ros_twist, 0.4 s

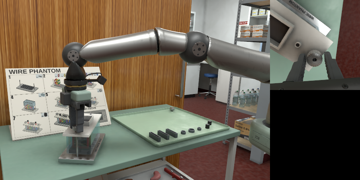R 764 -77 982, 0 0 -100, -45 89 0, 35. Base. Camera 739 643 1242, -21 -96 -19, -98 21 4

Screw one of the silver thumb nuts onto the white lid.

twist: {linear: {x: 0.000, y: -0.001, z: 0.001}, angular: {x: 0.00, y: 0.00, z: 1.95}}
gripper: {position: 0.035}
cmd_vel: {linear: {x: 0.000, y: 0.000}, angular: {z: 0.000}}
